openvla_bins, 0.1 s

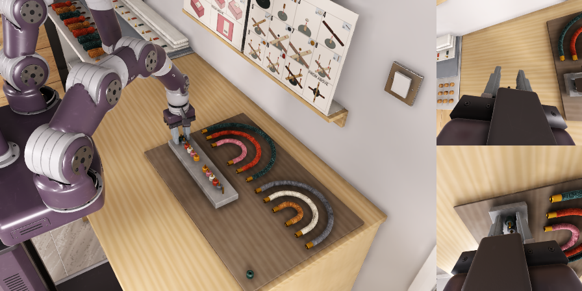R -128 -28 1404, 0 74 67, 86 -34 38, 31. L -203 -259 1429, 49 20 85, 30 88 -38, 36. Base. Camera 973, 0 -74 -67

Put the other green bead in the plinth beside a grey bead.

128 126 126 128 128 128 84 128 128 128 128 128 128 97 128 128 128
